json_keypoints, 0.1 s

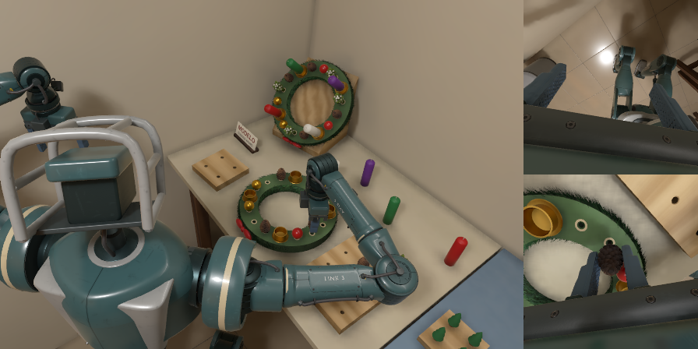R 363 -364 879, -1 -1 -100, -98 -18 1, 29. L 302 286 1084, 0 0 -100, 0 -100 0, 110. Base. Camera -351 -334 1716, 72 12 -68, 19 -98 2
{"right": {"points": [364.3, -363.1, 999.4, 387.4, -359.3, 879.2, 338.7, -368.3, 879.7]}, "left": {"points": [302.0, 286.1, 1203.5, 301.9, 221.1, 1083.6, 302.0, 351.1, 1083.5]}, "base": [0.0, 0.0, 0.000]}

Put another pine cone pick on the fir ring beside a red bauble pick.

{"right": {"points": [365.5, -363.2, 996.5, 387.3, -359.7, 876.2, 341.6, -368.1, 876.7]}, "left": {"points": [302.0, 286.1, 1203.8, 302.0, 221.1, 1083.8, 302.0, 351.1, 1083.8]}}
